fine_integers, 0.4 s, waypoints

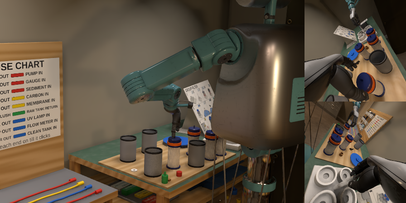R 515 -347 169, 0 0 -100, 25 97 0, 11, tips 15 34 124, 24 62 126, 6 58 126. L 365 139 174, 0 0 -100, -71 70 0, 77, tips 15 -1 124, 24 -92 125, 6 -93 125. Base. Camera -934 1183 658, 80 -56 -21, -57 -82 3
51457,-34715,16937,4033,31114,15,1112,1460,3379,12427,2360,6219,12565,629,5764,12574,36513,13896,17422,-12132,28977,73,7652,1488,-107,12437,2362,-9234,12515,605,-9284,12539,0,0,0

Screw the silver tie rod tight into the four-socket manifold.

51382,-34624,17012,11293,29342,-73,0,1678,5174,11707,2262,5134,12210,525,4802,12055,36498,13941,17433,-12132,28984,62,7699,1500,-72,12434,2358,-9254,12513,601,-9304,12540,-6,-6,-1
